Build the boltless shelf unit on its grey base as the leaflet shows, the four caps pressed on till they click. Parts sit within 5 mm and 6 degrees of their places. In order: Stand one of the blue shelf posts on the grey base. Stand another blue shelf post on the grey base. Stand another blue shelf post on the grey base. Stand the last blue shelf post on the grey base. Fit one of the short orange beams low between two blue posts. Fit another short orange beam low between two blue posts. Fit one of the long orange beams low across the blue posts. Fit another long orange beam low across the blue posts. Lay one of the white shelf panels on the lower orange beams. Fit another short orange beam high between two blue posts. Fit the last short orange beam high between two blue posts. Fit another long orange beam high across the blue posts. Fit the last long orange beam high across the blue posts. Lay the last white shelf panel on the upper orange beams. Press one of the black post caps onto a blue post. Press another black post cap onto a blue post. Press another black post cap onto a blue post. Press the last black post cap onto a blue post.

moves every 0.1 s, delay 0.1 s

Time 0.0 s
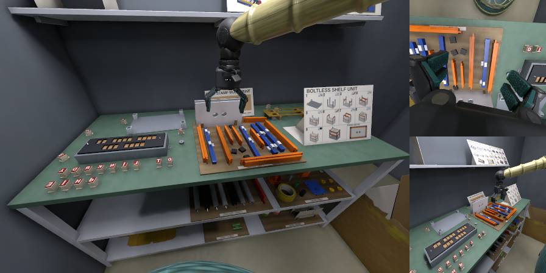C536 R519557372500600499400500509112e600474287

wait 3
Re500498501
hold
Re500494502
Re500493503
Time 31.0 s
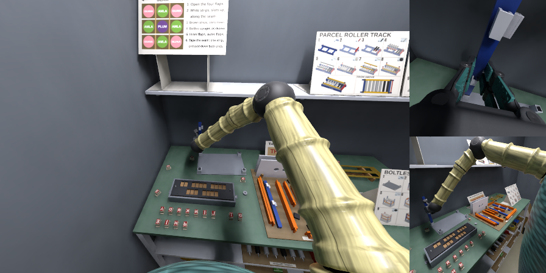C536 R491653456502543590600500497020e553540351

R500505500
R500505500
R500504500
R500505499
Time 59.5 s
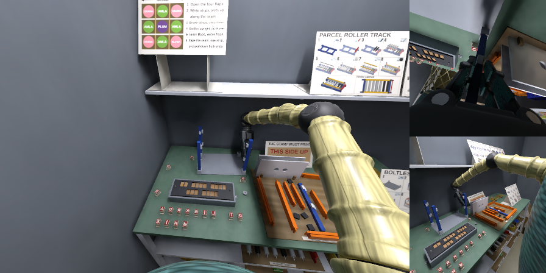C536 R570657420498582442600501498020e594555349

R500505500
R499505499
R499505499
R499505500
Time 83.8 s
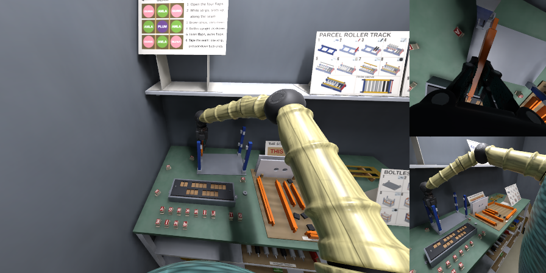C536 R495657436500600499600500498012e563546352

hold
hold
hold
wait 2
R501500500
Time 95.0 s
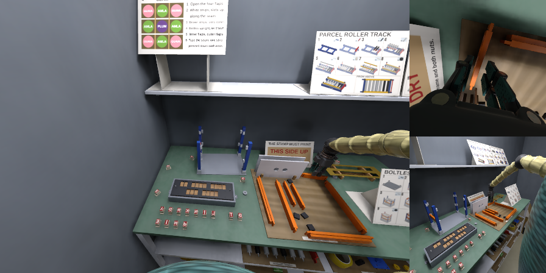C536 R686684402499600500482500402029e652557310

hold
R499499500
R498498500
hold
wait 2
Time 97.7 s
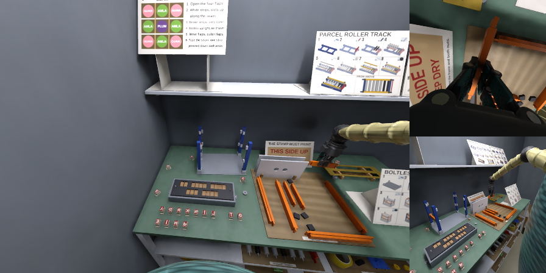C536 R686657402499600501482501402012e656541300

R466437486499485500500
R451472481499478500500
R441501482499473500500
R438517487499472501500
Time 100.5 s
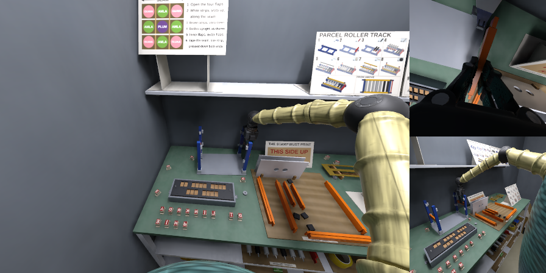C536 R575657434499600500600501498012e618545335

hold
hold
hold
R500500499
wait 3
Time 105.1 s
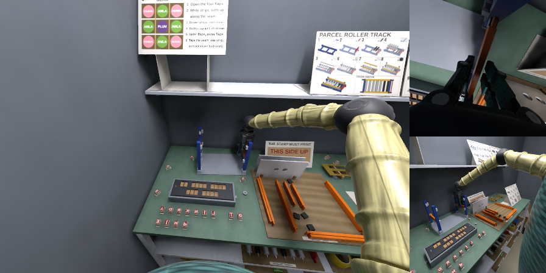C536 R570664434499600499600501498026e614548338

R532473483500501500509
R543476471
R544481460
R533486449499501500500e538475459
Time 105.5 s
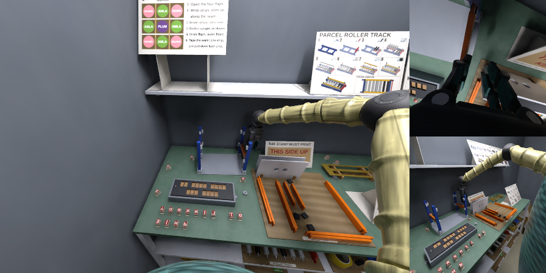C536 R582652427499600500600501497036e626539328

R519491441
R505501436499501499500
R495512437499501499503
R491523439499501500500
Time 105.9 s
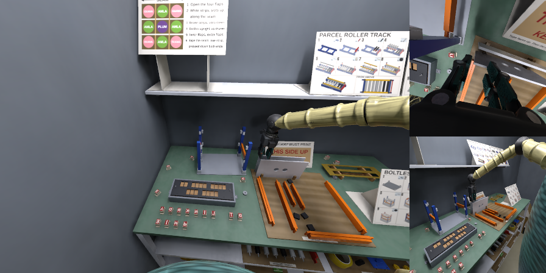C536 R592649403499600501600501496036e641530311

R489529441
R492534443499501500500
R495537447
R498542455
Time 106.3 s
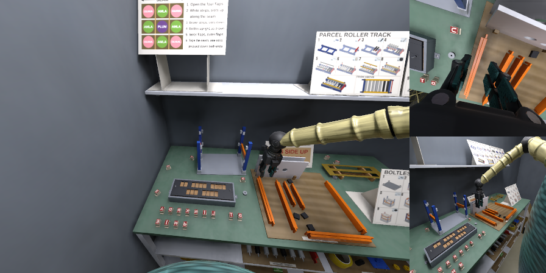C536 R588660378500600501600500495039e647528303

R500545467
R501542482
R501534493
R500519498
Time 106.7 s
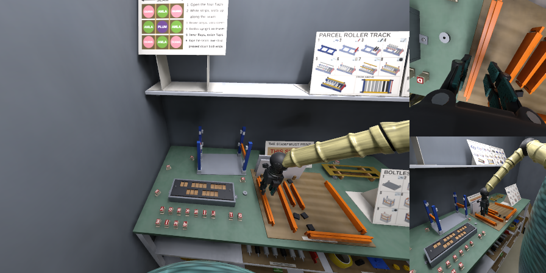C536 R588679363500600500600500494039e648534306

R499507499
R499501500
hold
hold
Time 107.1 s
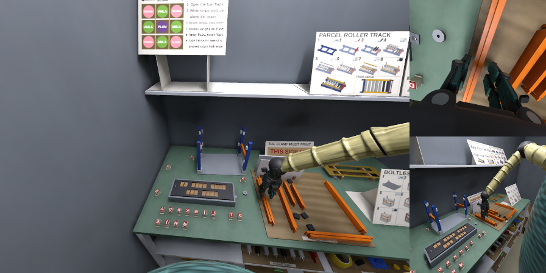C536 R589684363500600500600500494039e647537308

hold
R499508500500501500500
R499516500
R500520500
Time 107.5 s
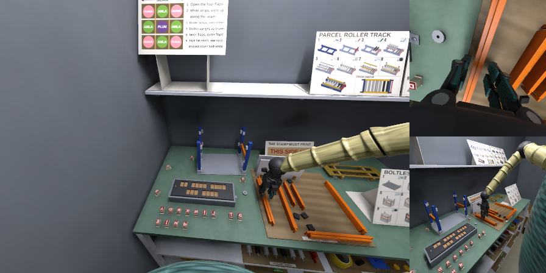C536 R588685363500600500600500494039e647537309

R500517500
R499511499
hold
hold
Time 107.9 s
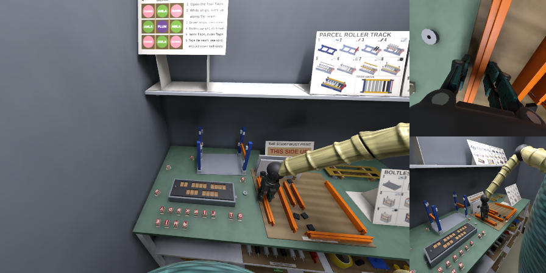C536 R588693363500600499600500493039e645541312

R500499500500500500470
hold
R500500500
hold
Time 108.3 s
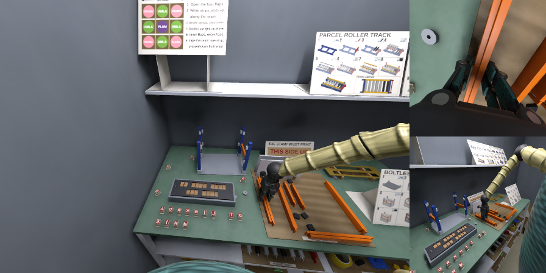C536 R589693363500600499600500493022e645541312

hold
hold
R499489500
R498478500
R490469501500496500500
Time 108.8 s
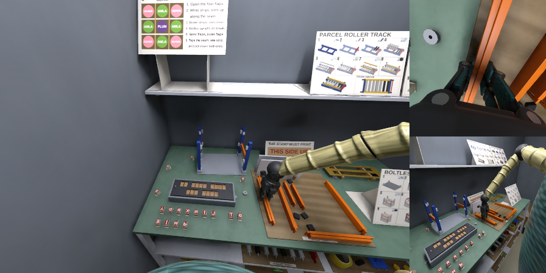C536 R588690363500600500600500493022e645541311

R478466503500492500500
R460471509500486500500
R445480514500480500500
R439483519500477500500
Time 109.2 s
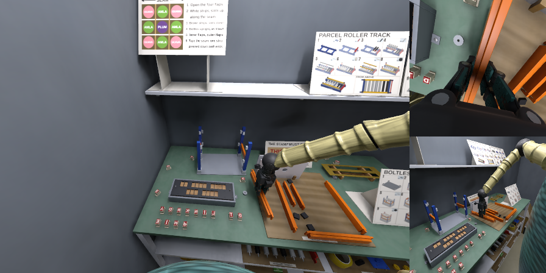C536 R576678366499600500600501509022e642533311

R440481524500476500500
R445479528500477501500
R449477533500477501500
R453475538501478501500
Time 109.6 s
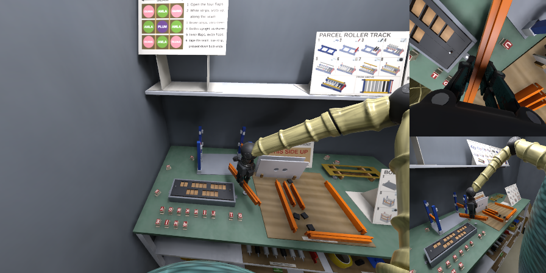C536 R552669376500600499590501543022e627531324

R457474542501479500500
R463473546501480500500
R467473551500480500500
R475476556500479501500
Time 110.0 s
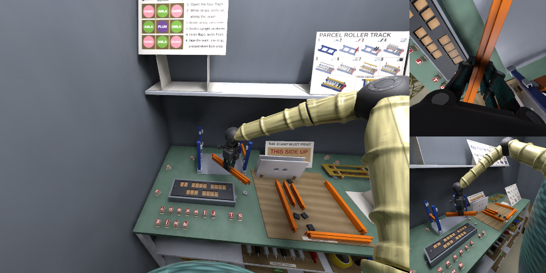C536 R534658395500600499572501569022e615533333

R482481559501477501500
R489487563501475500500
R495493564501474500500
R501501565501472500500
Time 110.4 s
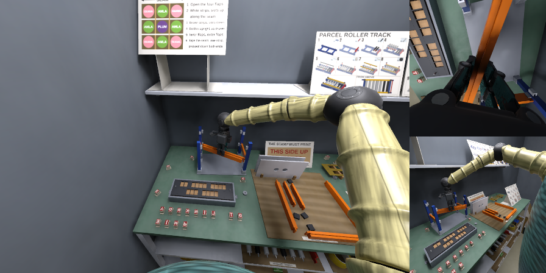C536 R527651421499600498543502590022e604541341

R507507564502472500500
R509511557502476500500
R509512548502482500500
R506510533502491499500
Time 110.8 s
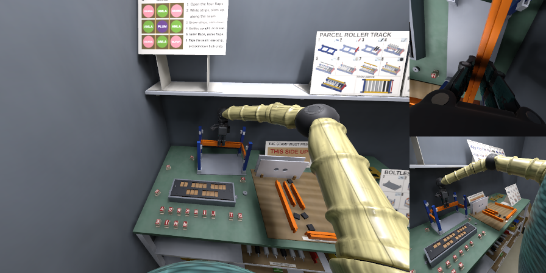C536 R530654446498600498507502600022e593557349

R502506519502497499500
R501502508
hold
hold
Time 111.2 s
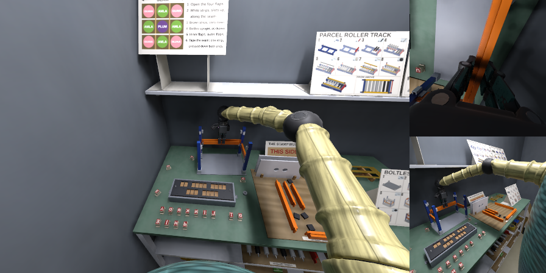C536 R531657454499600500501500600022e586565352

hold
hold
hold
R501500501499501499500
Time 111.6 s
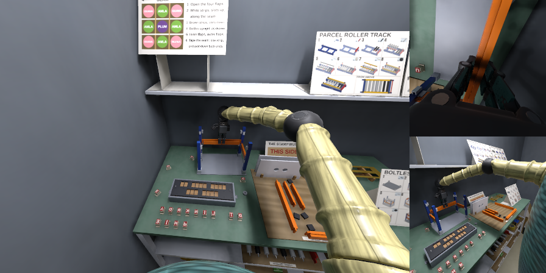C536 R531657454499600500501500600022e586565352

R501501502499502499500
R500501502499503500500
R499500503500503500500
R498499503
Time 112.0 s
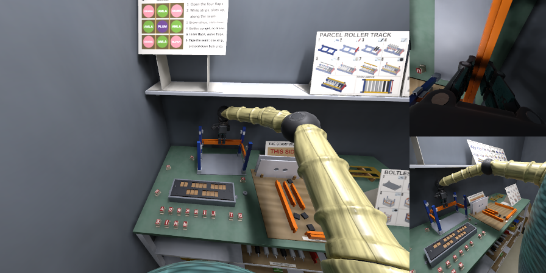C536 R531658455500600498505502600022e585566353

R496500503501501500500
R497500504
R499500505500499500500
R500500506500498500500
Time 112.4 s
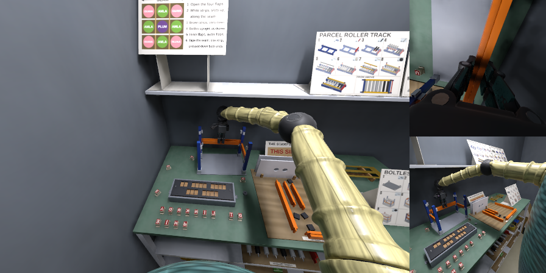C536 R530658457500600499506501600022e582567353

R501500505500497500500
R502501504
R501503501
R500504500
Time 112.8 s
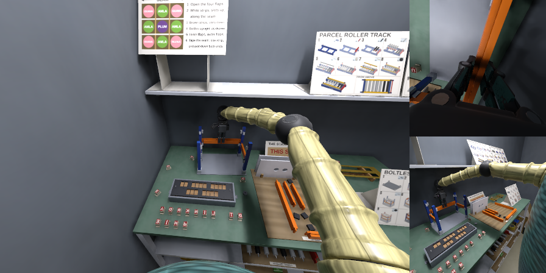C536 R531659459499600499503501600022e580569354

R500505500
R500505500
R499505499
R500504499
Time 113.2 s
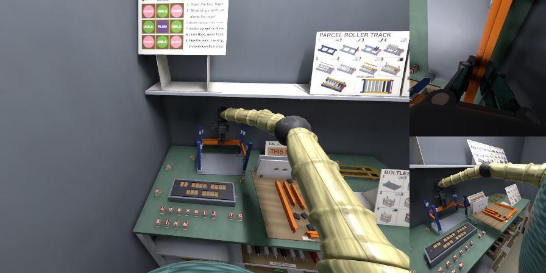C536 R531661459500600499502501600022e580570354

R500504500
R500505500
R499505500
R500505500
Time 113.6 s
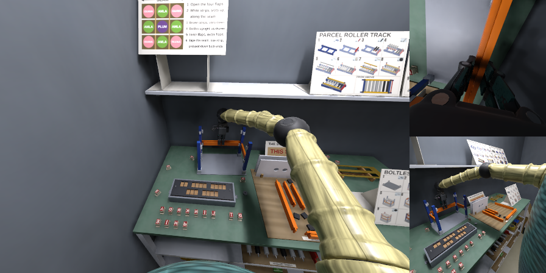C536 R531664459500600499502501600022e580572354

R500505500
R500504499
R500502499
hold
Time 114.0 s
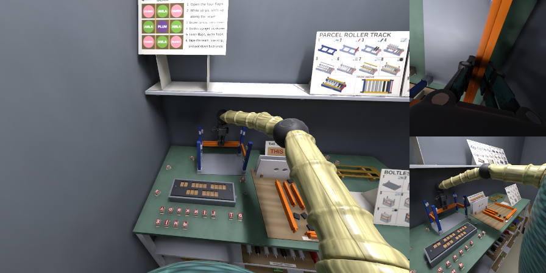C536 R531666459499600499502501600022e579573355

hold
hold
R500500500500500500514
R500499500
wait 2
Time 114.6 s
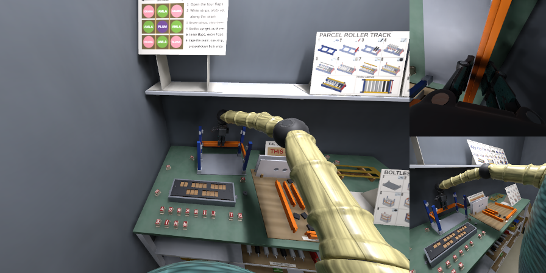C536 R531666459499600499502501600035e580573355

R499499500
hold
hold
hold
R500488499
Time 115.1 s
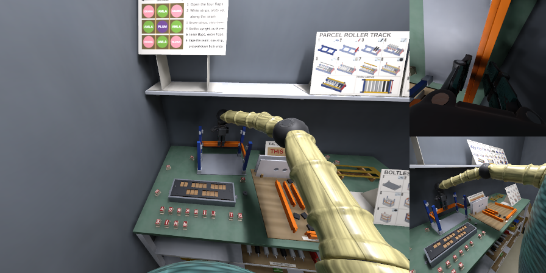C536 R531665459499600499502501600036e579573355

R501478494500501500500
R503478477500507500500
R506487456500513500500e541462485
R512494442500518500500
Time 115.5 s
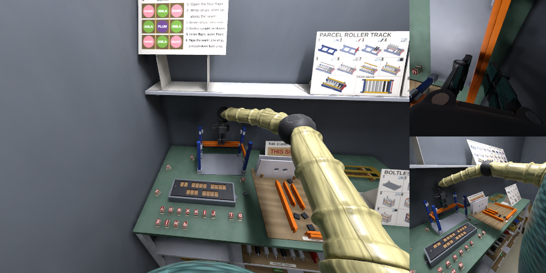C536 R531659455500600499506501600036e585567353

R515498436500521500503
R519500435499522500500
R522500435499522501500
R528500438499523501500
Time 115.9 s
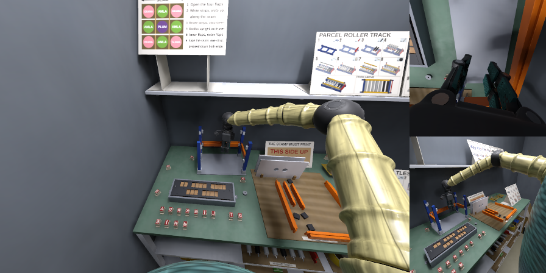C536 R537658429500600500535500594039e605550343

R534501439499524500500e540473469
R538502443499524500500e539476467
R542503446498524500500e540481465
R547505451498524500500e540487464
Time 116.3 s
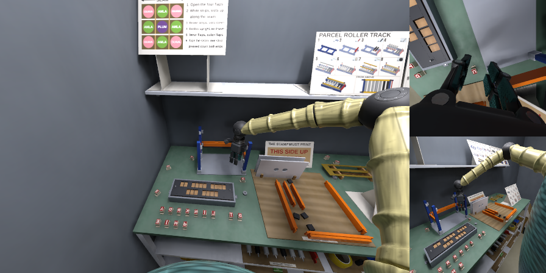C536 R551658403500600501565499576039e623538329

R550507455499524500500e540490462
R554510458499524500500e541495460
R554511461499523500500e539500461
R556513463499523500500e538502459
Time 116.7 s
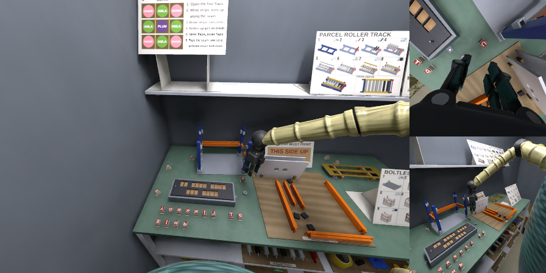C536 R572661383499600500587500549039e641533313

R556515464500523500500
R556518464499522500500
R555519465499521499500
R553522467500521499500
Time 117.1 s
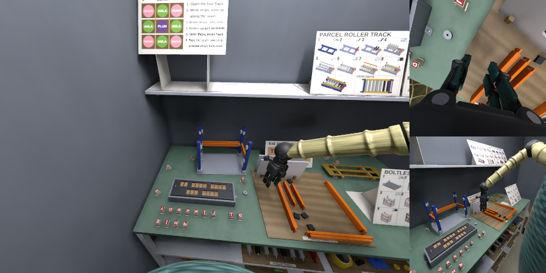C536 R596667368498600500598501518039e657536294

R548526470500519499500
R532529480499513499500
R515530491499506499500
R504521499
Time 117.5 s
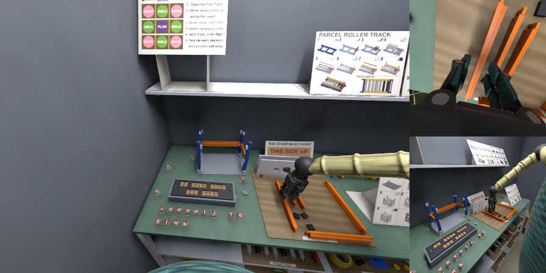C536 R615678356499600500600501491039e667542281

R499509500
hold
hold
hold
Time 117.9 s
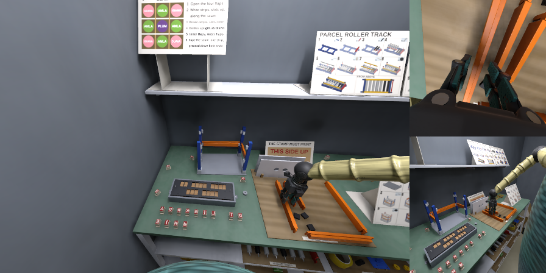C536 R616684355500600500599500490039e667544283

R500500501
hold
hold
hold
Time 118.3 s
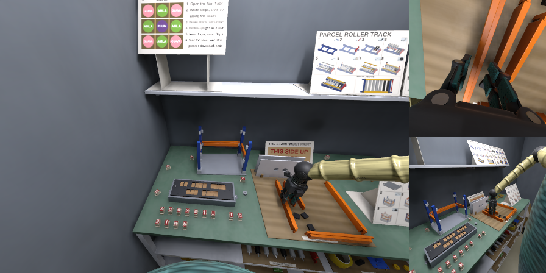C536 R616684355500600500599500490039e667544283

hold
R499508500
R499516500
R499520500500501500500
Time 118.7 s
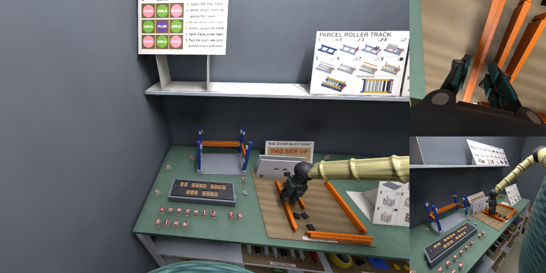C536 R616685355500600500599500490039e667545284

R499517501
R500511500
hold
hold
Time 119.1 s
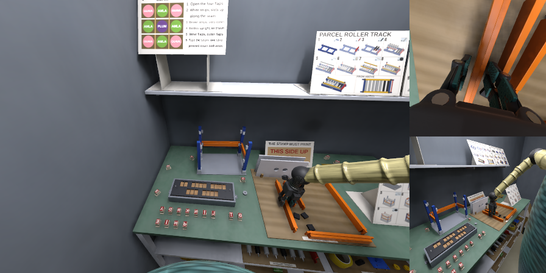C536 R616692355500600499599500489039e666548288

R499499499501500500470
hold
R499500500
hold
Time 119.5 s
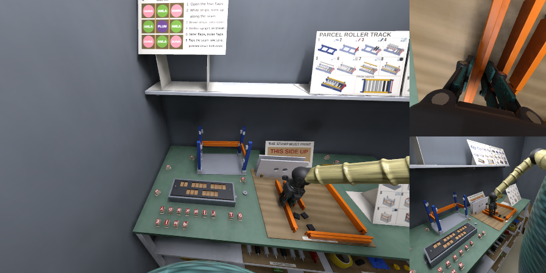C536 R616692355500600500599501489022e666548287

hold
hold
R499489500
R498477500500499500500
R490467505500495500500
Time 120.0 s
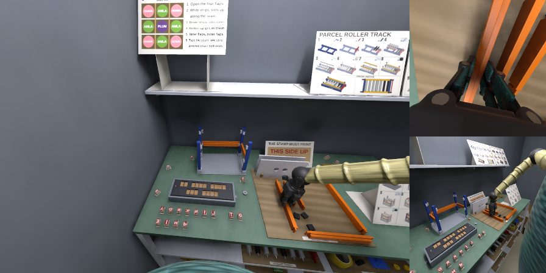C536 R616690355499600501599501489022e666546285

R479465510499489500500
R461470520499480500500
R447479527500473500500
R441483530500470499500
